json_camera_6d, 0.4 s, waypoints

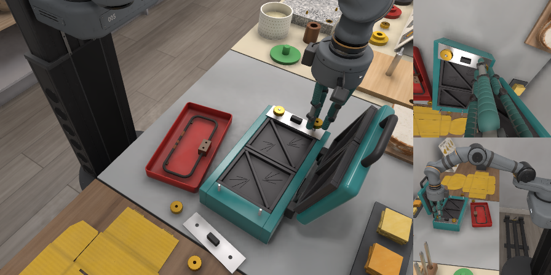R 259 -39 747, 0 64 77, 88 -36 30, 25. Base. Camera 647, 1 -64 -77
{"arm": {"position": [0.259, -0.039, 0.747], "rotation": [-0.466, -0.683, 0.563, 0.885, -0.357, 0.300], "gripper": 0.025}, "base": [0.000, 0.000, 0.000]}

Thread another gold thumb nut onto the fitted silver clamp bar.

{"arm": {"position": [0.260, -0.036, 0.751], "rotation": [-0.466, -0.683, 0.563, 0.885, -0.357, 0.299], "gripper": 0.016}, "base": [0.000, 0.000, 0.000]}
